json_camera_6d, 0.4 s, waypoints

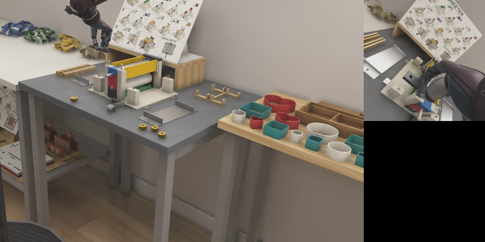R -308 -281 1559, -8 91 41, 61 -28 74, 15, tips 13 26 105, 20 54 105, 6 53 106, -8 34 48, -18 34 44. Base. Camera 1415, 8 -91 -40
{"arm": {"position": [-0.308, -0.281, 1.559], "rotation": [-0.790, -0.307, 0.530, 0.607, -0.277, 0.745], "gripper": 0.015, "thumb": [0.013, 0.026, 0.105], "index": [0.020, 0.054, 0.105], "middle": [0.006, 0.053, 0.106], "ring": [-0.008, 0.034, 0.048], "little": [-0.018, 0.034, 0.044]}, "base": [0.000, 0.000, 0.000]}

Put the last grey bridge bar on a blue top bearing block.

{"arm": {"position": [-0.248, -0.259, 1.529], "rotation": [-0.790, -0.305, 0.531, 0.607, -0.274, 0.746], "gripper": 0.000, "thumb": [0.014, 0.044, 0.099], "index": [0.019, 0.045, 0.102], "middle": [0.005, 0.043, 0.101], "ring": [-0.008, 0.034, 0.048], "little": [-0.018, 0.035, 0.043]}, "base": [0.000, 0.000, 0.000]}
